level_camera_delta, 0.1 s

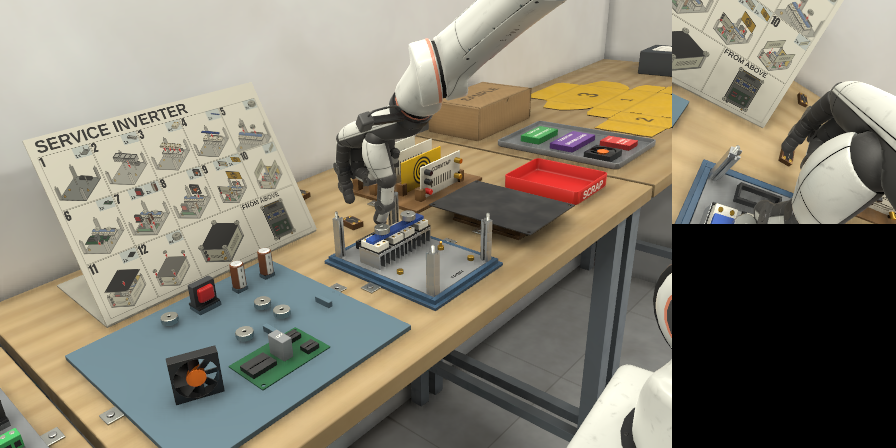R 17 431 1005, -6 99 9, -56 -10 82, 43, tips 23 24 177, 21 113 178, 8 62 105, -14 57 94, -30 56 85. Base. Camera 512, -3 42 91, 100 7 0

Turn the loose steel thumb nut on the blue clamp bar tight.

R513501480500500500504t497496500m500500500r500500500l500500500 B500500500
